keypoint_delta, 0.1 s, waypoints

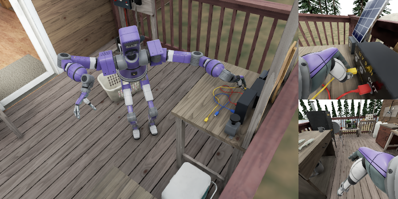R -523 1102 976, 31 82 -49, -84 0 -54, 96, tips 15 -12 123, 21 106 124, 4 106 125, -13 107 122. L 583 1205 1211, 48 82 -33, -57 0 -82, 4, tips 15 -32 124, 16 -59 125, 6 -45 63, -10 -42 56. Base. Camera 1256, -7 72 69, 100 10 0

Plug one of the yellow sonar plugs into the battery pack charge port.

R500498499500502503502502500t500500500i500500500r500500500 L500501500503498504498498496t504467484i507533482m500500500r500500500 B500500500
